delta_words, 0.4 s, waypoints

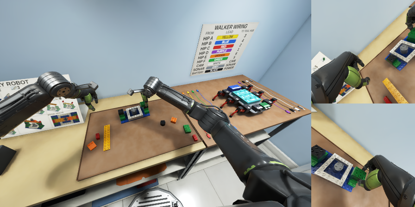R -68 459 497, -1 100 1, -35 -2 94, 14, tips 15 26 124, 15 67 125, 7 45 63, -10 43 56, -22 42 51. L -321 381 395, 0 100 0, 13 0 -99, 25, tips 15 -19 124, 15 -74 125, 6 -44 74, -10 -40 66, -21 -39 60. Base. Camera 546, 0 68 73, 100 0 0

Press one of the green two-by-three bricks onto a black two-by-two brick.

R up 6 tipaway 0 open 6t500495500i500505500r500499500l500500500 L right 0t500500500i500500500m500500499l500500500 B500500500
